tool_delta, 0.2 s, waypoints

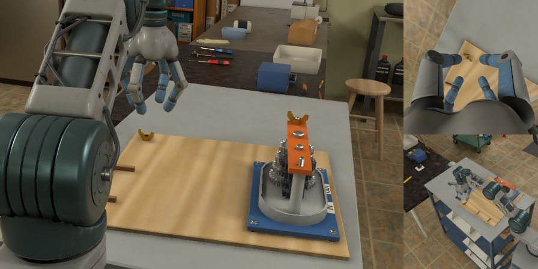R -89 338 967, 0 100 -1, 92 0 -38, 59, tips 0 -39 157, 39 0 157, 0 39 157, -39 0 157. Base. Camera 436, 2 39 92, 100 -5 0

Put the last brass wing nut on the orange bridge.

R501495532500501502499t500500500i500500500m500501500r500500500 B500500500
